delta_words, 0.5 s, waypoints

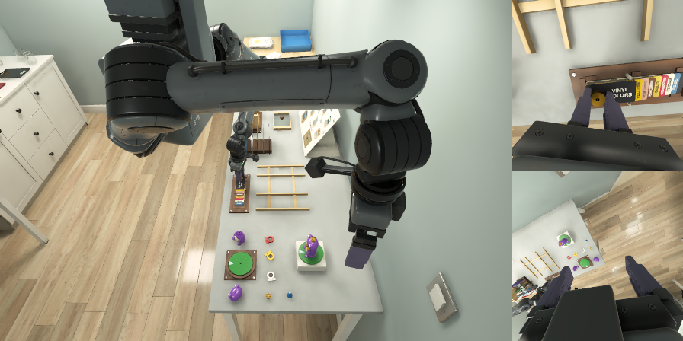R 154 449 270, 0 100 0, -28 0 -96, 94. L -129 1060 984, 1 100 0, -31 1 -95, 24. Base. Camera 1109, -3 72 69, 100 5 0

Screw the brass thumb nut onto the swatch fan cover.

R right 0 L down 1 near 1 cw 41 open 10 B500500500
